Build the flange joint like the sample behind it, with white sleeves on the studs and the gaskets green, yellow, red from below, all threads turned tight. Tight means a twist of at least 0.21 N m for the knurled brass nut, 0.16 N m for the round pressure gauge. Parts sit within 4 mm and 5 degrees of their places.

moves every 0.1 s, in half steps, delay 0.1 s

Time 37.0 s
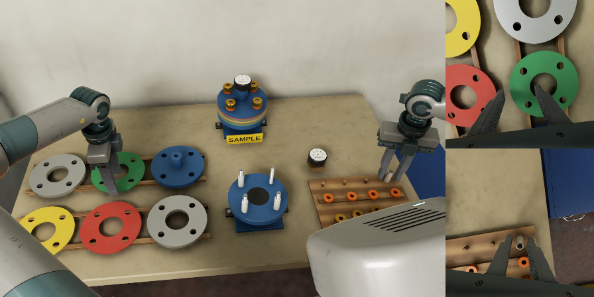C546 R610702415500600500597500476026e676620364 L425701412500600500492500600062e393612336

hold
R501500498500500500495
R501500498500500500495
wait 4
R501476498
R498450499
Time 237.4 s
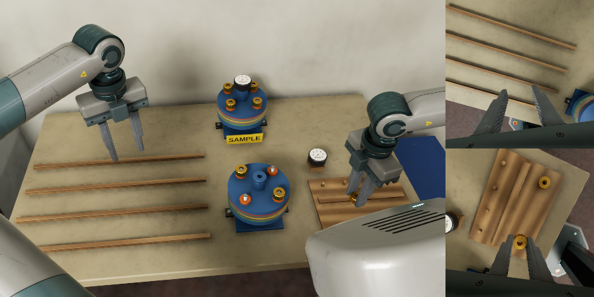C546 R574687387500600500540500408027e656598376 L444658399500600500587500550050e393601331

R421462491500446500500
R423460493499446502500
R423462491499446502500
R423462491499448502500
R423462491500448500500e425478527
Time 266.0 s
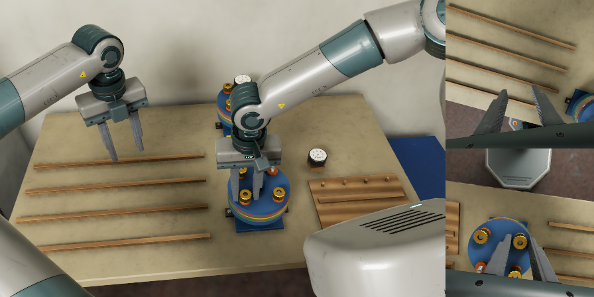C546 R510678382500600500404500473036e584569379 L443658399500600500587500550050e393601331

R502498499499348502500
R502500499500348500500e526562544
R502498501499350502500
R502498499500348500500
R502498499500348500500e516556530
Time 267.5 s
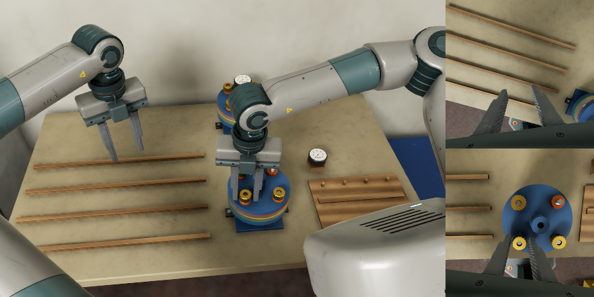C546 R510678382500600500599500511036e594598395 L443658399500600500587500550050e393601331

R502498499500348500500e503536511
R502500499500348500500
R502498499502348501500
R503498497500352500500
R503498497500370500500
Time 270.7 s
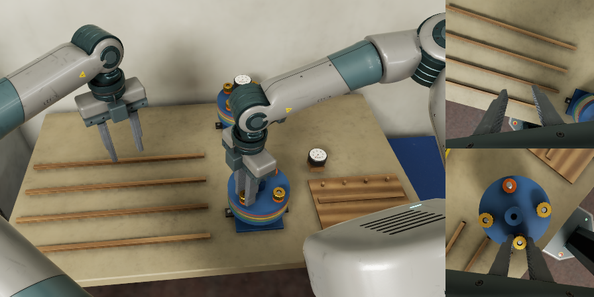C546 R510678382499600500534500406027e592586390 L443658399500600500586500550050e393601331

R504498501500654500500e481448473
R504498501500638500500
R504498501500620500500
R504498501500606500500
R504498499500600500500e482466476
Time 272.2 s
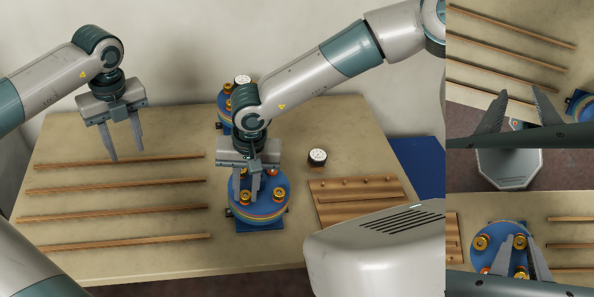C546 R510679382500600500402500519028e582565376 L443658399500600500587500550050e393601331

hold
hold
hold
R502498499500502500500
R502498499500540500500
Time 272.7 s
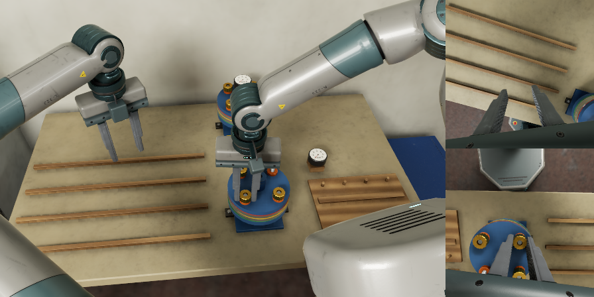C546 R510679382500600500400500504027e583567378 L443658399500600500587500550050e393601331

R502498499500584500500e472468468
R503498497500624500500
R503498497500638500500
R502498499500608500500
R502498499500566500500
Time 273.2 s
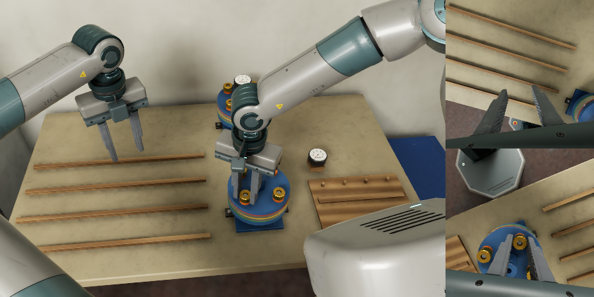C546 R510679382500600500419500558029e577559370 L443658399500600500587500550050e393601331

hold
hold
R502498499
hold
R502498499502500501512
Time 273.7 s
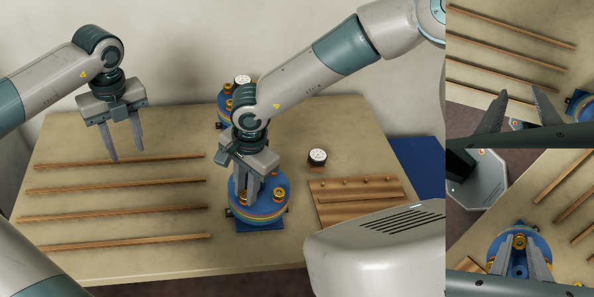C546 R510679382500600500432500574027e576558368 L443658399500600500587500550050e393601331

hold
hold
R502498499
R502494499
R502472499
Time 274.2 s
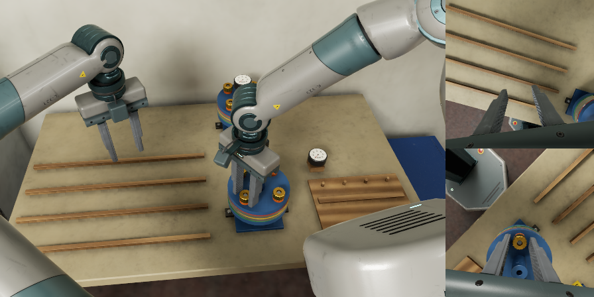C546 R510679382499600500432499574039e576558368 L443658399500600500587500550050e393601331

R507444498500496500500
R525418499500486500500
R548406500500474500504
R571422501500462500500
R587450502500454500500
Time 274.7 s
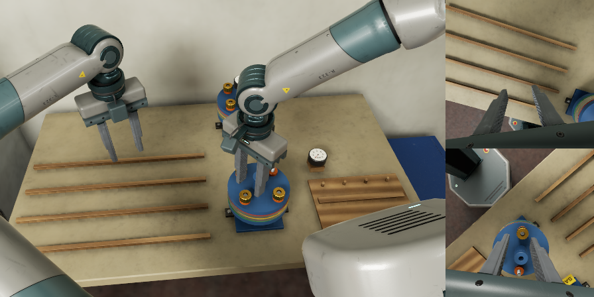C546 R515666383499600500425499566043e587553365 L443658399500600500587500550050e393601331

R593476503500448500500
R595494504501446498500
R597504505501446498500
R597510503501446498500
R597516503500446500500
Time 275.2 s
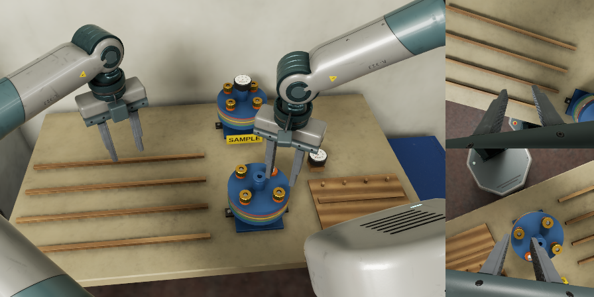C546 R533664384500600501407499537043e607556368 L443658399500600500586500550050e393601331

R597522503500446500500
R597528503500446500500
R597532503501446498500
R597534503501446498500
R597534503501446498500
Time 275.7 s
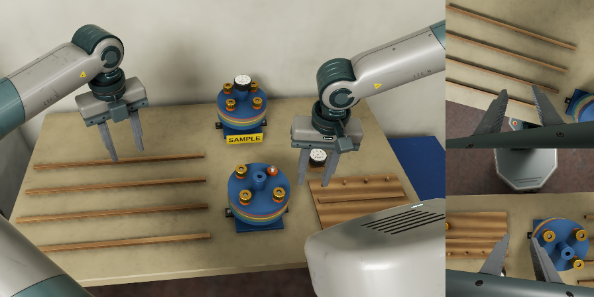C546 R551669385500600501400499502043e626563370 L443658399500600500587500550050e393601331

R597536503500446500500e606572509
R597536505500446500500e609580506
R597536505500446500500
R597538503501446498500
R597538503501446498500e604588488
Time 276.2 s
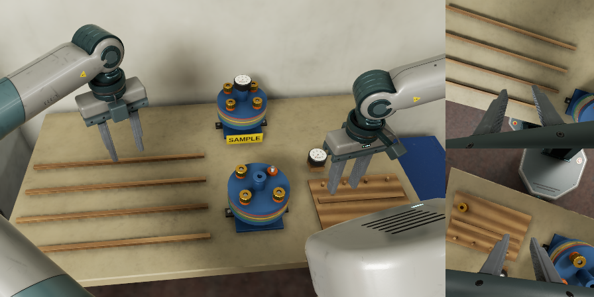C546 R569676386499600500406499466043e647577370 L444658399500600500587500550050e393601331

R596538502501446498500e606592482
R597538505500446500500e598588474
R597536505500446500500e595580464
R597536503500446500500e590586459
R596536502501446498500e591590455
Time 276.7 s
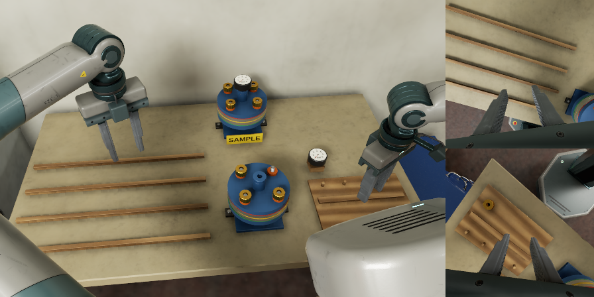C546 R588683387499600500424499435043e667593364 L444658399500600500587500550050e393601331

R596538502501446498500e582584450
R595540504501446498500e578574444
R595546504501446498500e570572442
R589554502500450500500e563580444
R573560501500460500500e549572456
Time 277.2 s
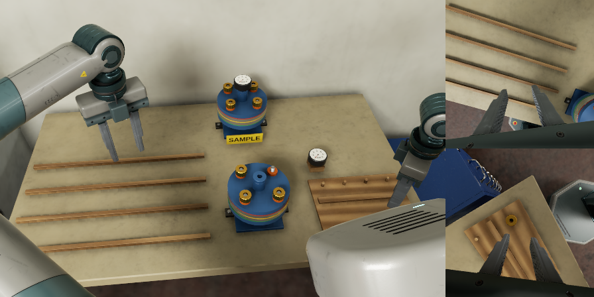C546 R605691388499600500451500413043e682609353 L444658399500600500587500550050e393601331

R552558501501472498500
R530544499501484498500
hold
hold
hold
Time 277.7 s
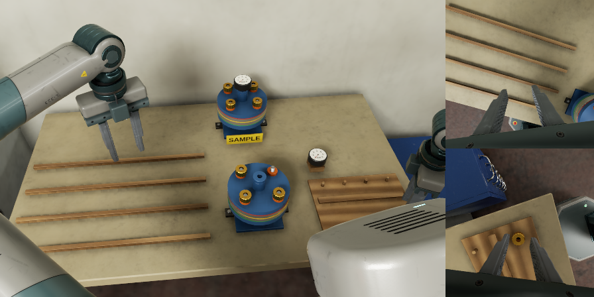C546 R612699388500600500462500407043e686616349 L444658399500600500586500550050e393601331

hold
hold
hold
R498498499
R496498499
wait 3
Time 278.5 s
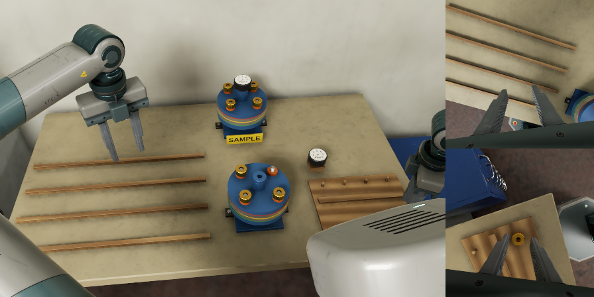C546 R612700388500600500462500407043e686616350 L444658399500600500587500550050e393601331

hold
R500508500502498501500
R499520502
R499528502
R500528500500498500500
R500522500
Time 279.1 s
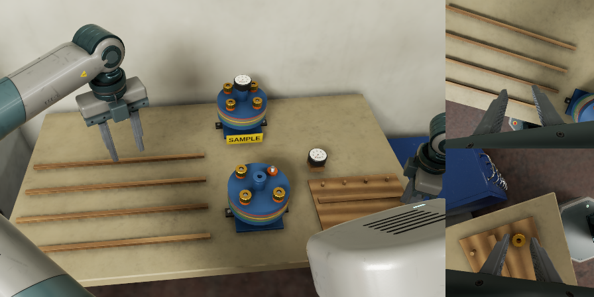C546 R612703389500600500463500407043e686617351 L444658399500600500587500550050e393601331

R501514498
hold
hold
hold
R499500498500500500471
hold
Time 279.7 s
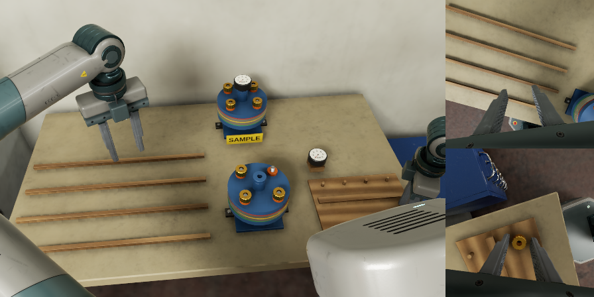C546 R612705389500600500464500407043e686618351 L444658399500600500587500550050e393601331

hold
hold
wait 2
R494474500500496500500
R487452500500492500500
R467434505500478500500
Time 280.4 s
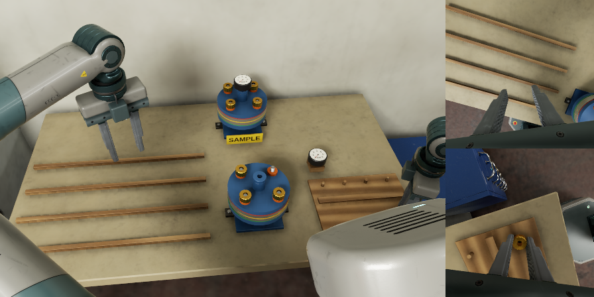C546 R611704389500600500464500407027e685617351 L444658399500600500586500550050e393601331

R450434506500464500500e465458538
R434444509500454500500e450454554
R428454511500450500500e444454558
R426462511500448500500e440456559
R424466510500446500500
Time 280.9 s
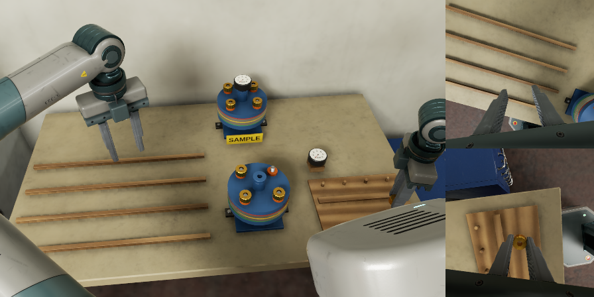C546 R601693390500600500488500401027e677609360 L444658399500600500586500550050e393601331

R424468510500446500500
R424470510502446501500
R424470510502446501500
R424472510499446502500
R424470510499446502500
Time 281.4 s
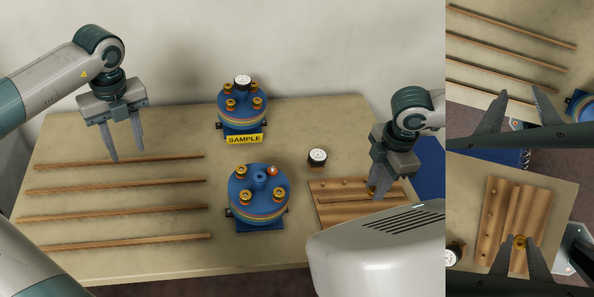C546 R587688393500600501523500403027e666603370 L444658399500600500587500550050e393601331

R426472511500446500500
R426470511500446500500e432476544
R426472511500446500500e428476543
R424470510500446500500e429476539
R423470512501446502500e430482537
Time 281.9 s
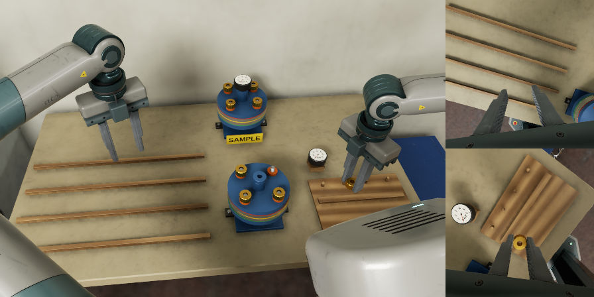C546 R573683395500600500556500417027e653598378 L443658399500600500587500550050e393601331

R424470510501446502500
R426470511501446502500
R426472511500446500500
R426472511500448500500
R426472511500448500500
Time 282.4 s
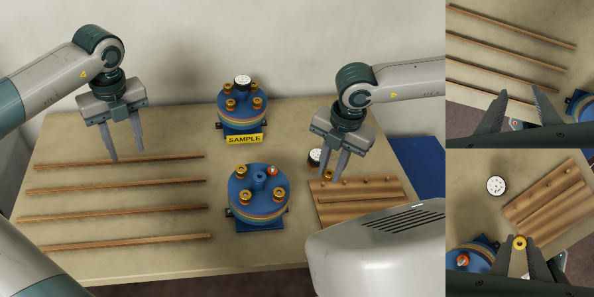C546 R558677398500600500582500442027e640596384 L443658399500600500587500550050e393601331

R426472511502446501500e425492527
R426472511502446501500e425492525
R426474511502446501500e426494523
R426478511500446500500e426500523
R426482511500446500500e426504523
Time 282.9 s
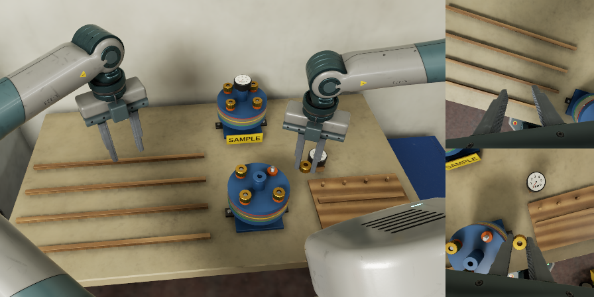C546 R544672400500600500597500474027e626594389 L443658399500600500587500550050e393601331

R426488511500448500500e424508523
R430496510500450500500e428512522
R441506507502458501500
R456514505501466502500
R474514503
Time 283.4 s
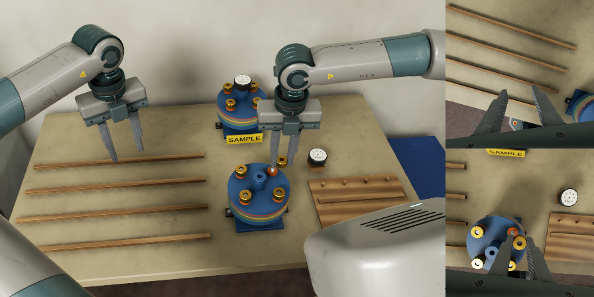C546 R530671402500600500600500506027e614596393 L443658399500600500587500550050e393601331

hold
hold
R501500498
hold
hold
hold
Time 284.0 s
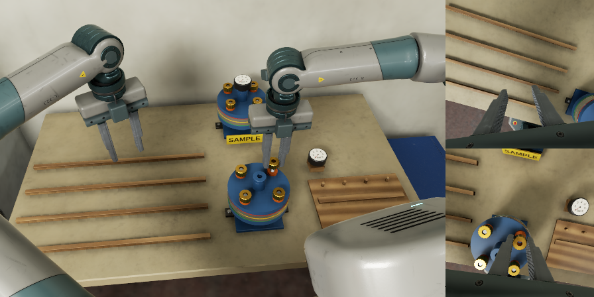C546 R528673403499600500599501513027e613597393 L443658399500600500587500550050e393601331

hold
R504498499
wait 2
R502500499
R502504499501500498500
R504506501
R504510501
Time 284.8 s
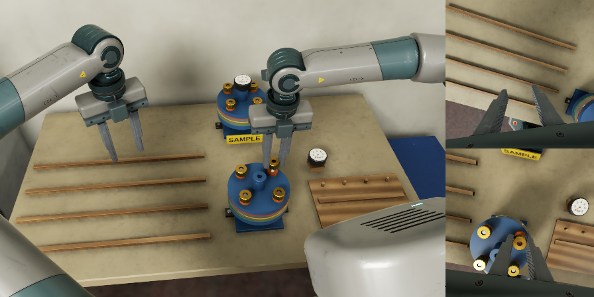C546 R528674403500600500599500513027e612597394 L443658399500600500586500550050e393601331

R504510501
R502512499
R502512499
R503512497
R502510499
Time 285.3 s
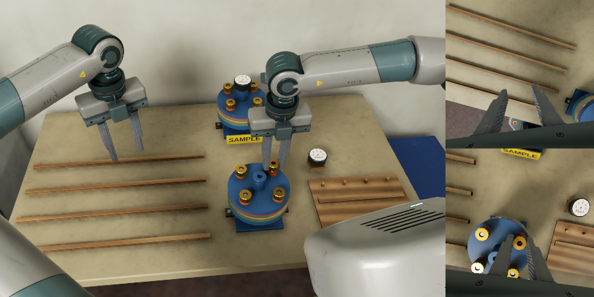C546 R528676403500600501599500513027e612599394 L443658399500600500587500550050e393601331

hold
hold
R502500499500544500500
R504502499500588500500e495482494
R504502499500626500500
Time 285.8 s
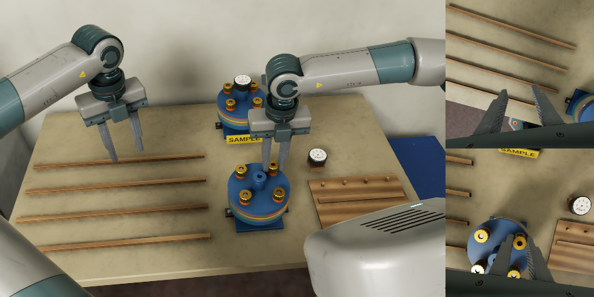C546 R528677403500600500600500497027e612598394 L443658399500600500586500550050e393601331

R504502499500644500500
R504502499500650500500e491466489
R505502497499652502500
R505502497499652502500
R505502497500654500500e488462486
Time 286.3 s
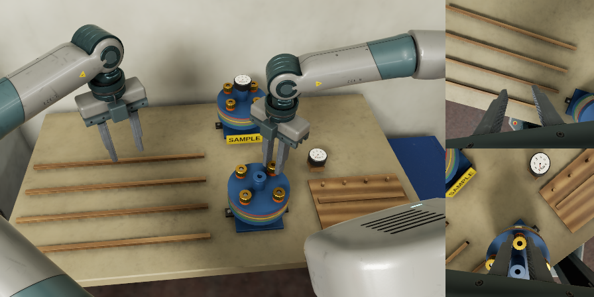C546 R528677403500600500555500417027e611591392 L443658399500600500587500550050e393601331

R505502497500654500500
R505502497500654500500
R505502497500652500500e481458481
R503502497500652500500
R502502499500652500500
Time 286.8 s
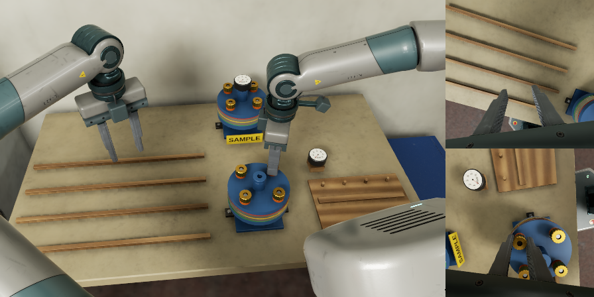C546 R528677403500600500460500408026e608583388 L443658399500600500587500550050e393601331

R502502499500654500500e474454477
R502502499500654500500
R502502499500654500500
R504502499500652500500
R504502499500652500500e460448467
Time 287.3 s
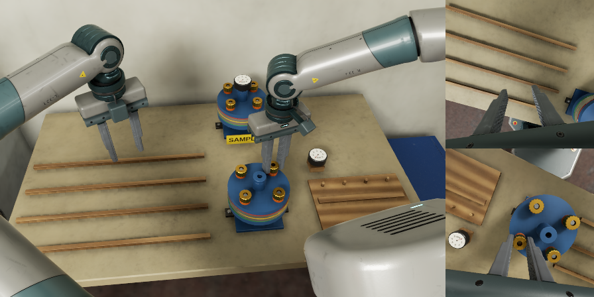C546 R528677403500600500401500484026e603574383 L443658399500600500587500550050e393601331

R504502499500652500500
R504502499500652500500
R504502499500654500500
R504502499500650500500
R504502499501632498500e461472476
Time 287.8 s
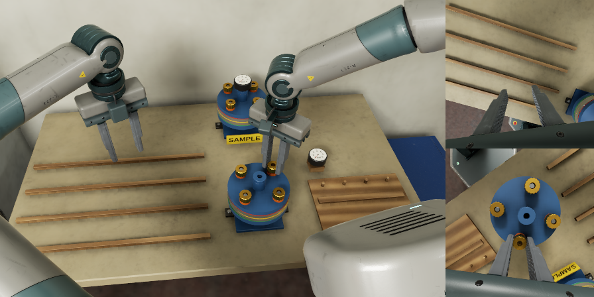C546 R528677403499600500433500574027e595563376 L443658399500600500587500550050e393601331

R504502499501598498510e478488489
R503502497501524498509e518526522
R504502499500450500500
R502498499500392500500
R502498499500364500500
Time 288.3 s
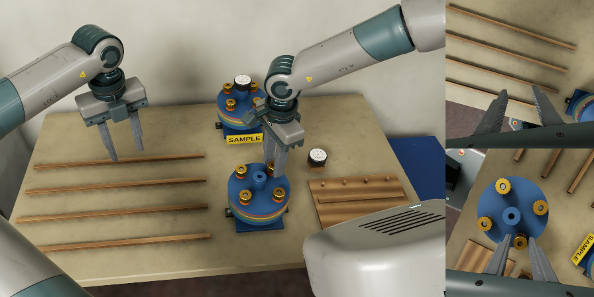C546 R528678403500600500444500583036e597566378 L443658399500600500587500550050e393601331

R501496498502354501500
R501496498502350501500
R502498499500350500500
R502498499500348500500
R502500499500348500500e526556531
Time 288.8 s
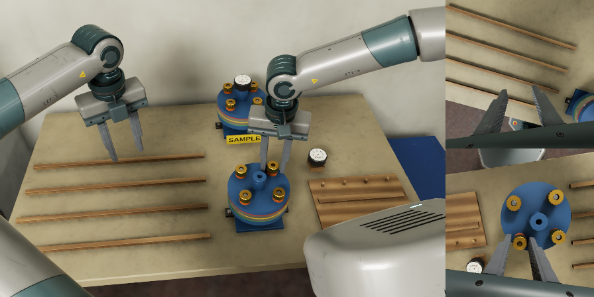C546 R528677403500600500400500501036e605577385 L443658399500600500586500550050e393601331

R502498499500348500500
R502498499500350500500
R502498499500350500500
R502498499500348500500e514548521
R502498499500348500500
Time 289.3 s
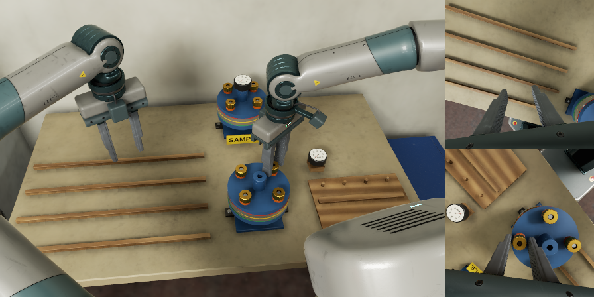C546 R528677403500600500445500417036e609587390 L443658399500600500587500550050e393601331

R502498499500348500500
R501500496500348500500e509544517
R502498499500348500500
R502498499500348500500
R502498499500348500500e504540514
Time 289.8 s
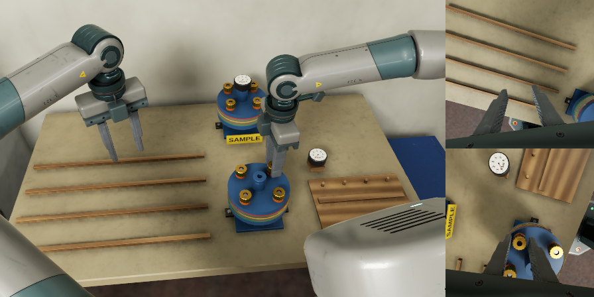C546 R528677403500600500540500408036e611594393 L443658399500600500587500550050e393601331

R502500499500350500500
R502498499500350500500
R501498498500348500500e503536511
R502498499500348500500
R503498497500348500500
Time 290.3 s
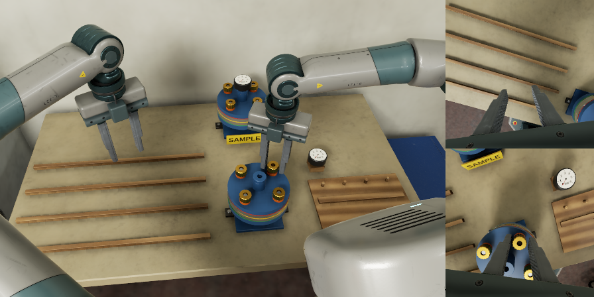C546 R528677403500600500599500484036e613601395 L443658399500600500587500550050e393601331

R503498497500348500500e500530508
R502500499500348500500
R502498499501348498500
R502498499502352501500
R501498498502370501500e500524506
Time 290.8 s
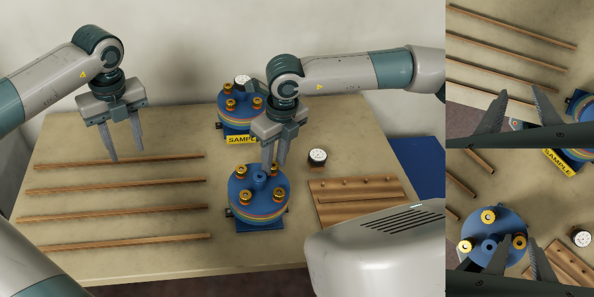C546 R528677403500600500568500574036e613607396 L443658399500600500587500550050e393601331

R502498499500394500479
R503498497500428500500
R502498499500456500500
hold
hold
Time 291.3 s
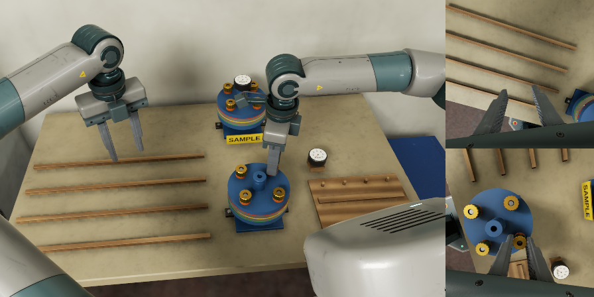C546 R528677403500600500524500597027e613609397 L443658399500600500587500550050e393601331

hold
hold
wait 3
R502498499500544500500
R502498499500588500500e497484497
R502500499500626500500
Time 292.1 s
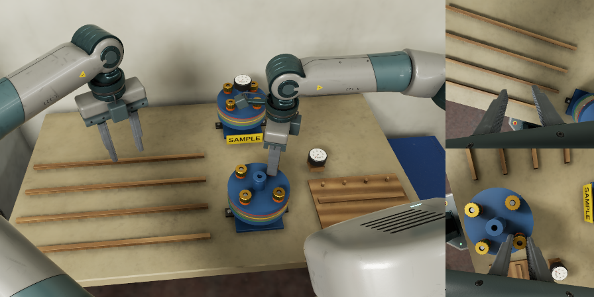C546 R528677403500600500531500595027e613608397 L443658399500600500586500550050e393601331

R502500499500644500500
R502500499500650500500e494474494
R502500499500652500500
R502500499500652500500
R502500499500652500500e496472493
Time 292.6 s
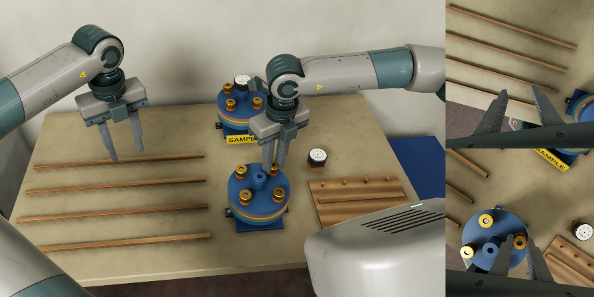C546 R528677403500600500595500531027e613603395 L443658399500600500587500550050e393601331

R502500499500652500500
R502500499500652500500
R502500499500652500500e492468491
R502500499500652500500
R502500499500652500500
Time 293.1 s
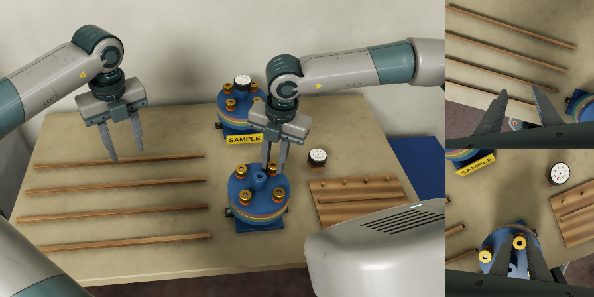C546 R528677403500600500578500437027e612597394 L443658399500600500587500550050e393601331

R502500499500652500500e491466489
R502500499500652500500
R502500499500652500500
R502500499500652500500e488462486
R502500499500652500500
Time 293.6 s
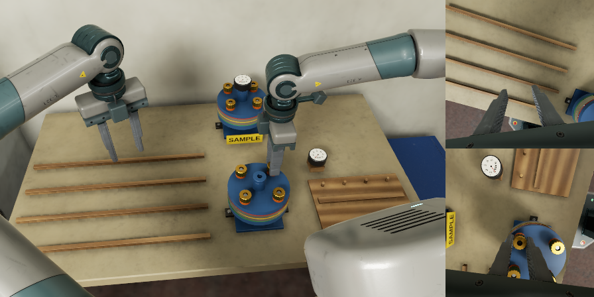C546 R528677403500600500490500400027e610590391 L443658399500600500587500550050e393601331

R503500497500652500500
R503500497500652500500e483458480
R503500497502652501500
R503500497502652501500
R503500497502652501500
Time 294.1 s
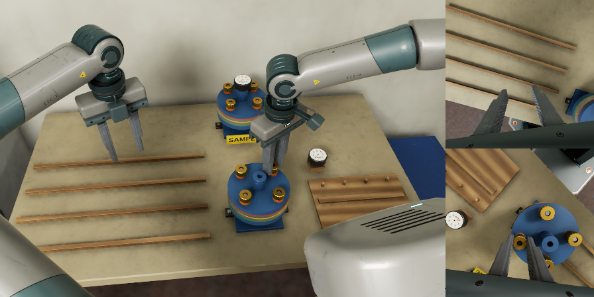C546 R528677403500600500411500454027e607581387 L443658399500600500586500550050e393601331

R503500497500652500500e472452477
R503500497500652500500
R503500497500652500500
R503500497500652500500
R503500497500648500500
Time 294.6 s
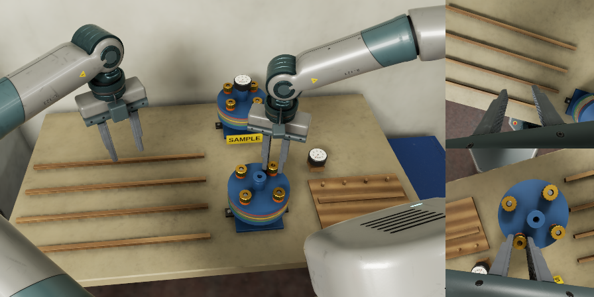C546 R528678403500600500413500550027e601571382 L443658399500600500587500550050e393601331

R502500499500630500500
R502498499500598500510
R502498499500524500509
R502498499502450501500
R502498499502392501500
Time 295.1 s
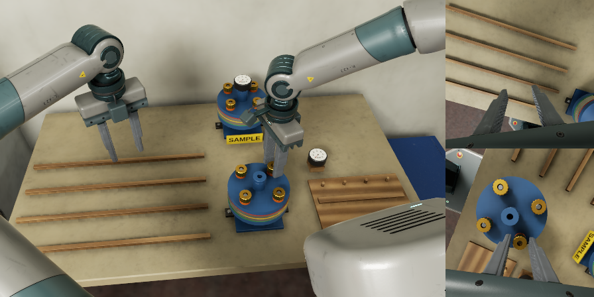C546 R528678403500600500460500592036e598567379 L443658399500600500587500550050e393601331

R502498499500364500500e534550533
R502498499500354500500
R502498499500350500500
R502498499500350500500
R502500499500348500500
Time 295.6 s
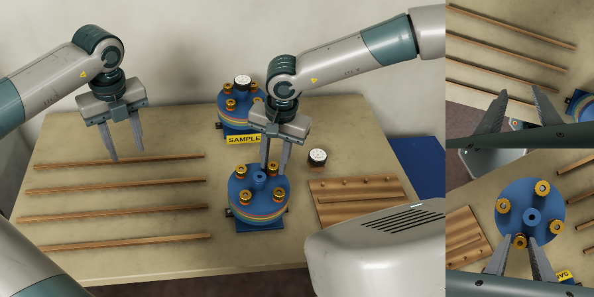C546 R528678403500600500404500527036e604576385 L443658399500600500587500550050e393601331

R502500499500348500500e523552528
R502500499500348500500
R502498499500350500500
R503498497500350500500
R502498499500348500500e515548519
